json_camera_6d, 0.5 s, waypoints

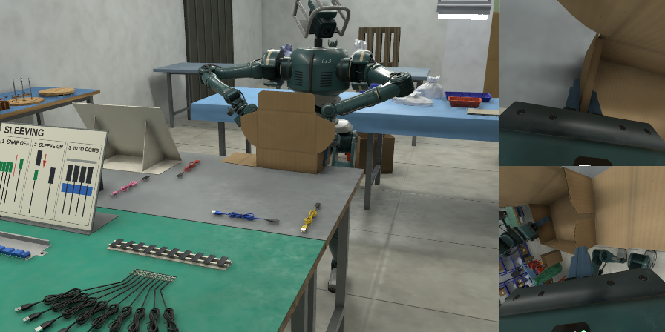R 45 -147 2177, 58 79 -21, -68 61 41, 0. L 292 -12 2003, -15 99 -5, -91 -12 40, 9. Base. Camera 1436, -2 -95 -31
{"right": {"position": [0.045, -0.147, 2.177], "rotation": [-0.452, 0.094, -0.887, -0.679, 0.608, 0.411], "gripper": 0.000}, "left": {"position": [0.292, -0.012, 2.003], "rotation": [-0.392, -0.100, -0.914, -0.908, -0.115, 0.402], "gripper": 0.009}, "base": [0.000, 0.000, 0.000]}

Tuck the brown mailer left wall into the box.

{"right": {"position": [0.024, -0.147, 2.220], "rotation": [-0.547, 0.234, -0.803, -0.295, 0.845, 0.447], "gripper": 0.000}, "left": {"position": [0.294, 0.004, 2.005], "rotation": [-0.378, -0.131, -0.916, -0.913, -0.109, 0.392], "gripper": 0.008}, "base": [0.000, 0.000, 0.000]}
